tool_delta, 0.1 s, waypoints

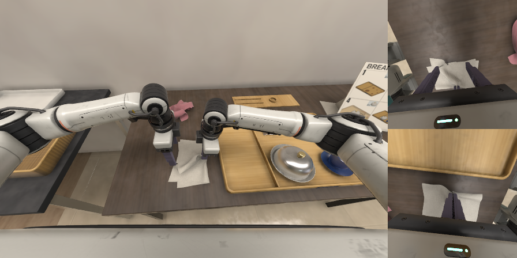R 45 506 254, -5 100 0, 2 0 -100, 3. L -81 458 248, 5 100 0, -3 0 100, 84. Base. Head 0 52. Camera 1361, 0 78 62, 100 0 0

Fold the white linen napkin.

R500500500500500500540 L500500500500500500500 B500500500 E501500
